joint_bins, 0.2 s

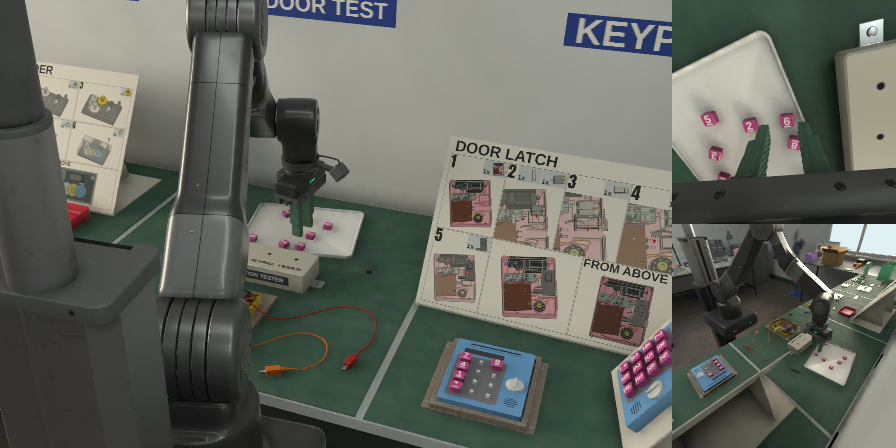R joints -13 53 70 -1 52 115, 666 66 838, 7 1 -100, -97 21 -7, 28. Torso joints 425. Base. Camera -589 -344 1562, 85 23 -48, 27 -96 1

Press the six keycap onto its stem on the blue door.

127 136 117 130 142 120 64 128 128 128 128
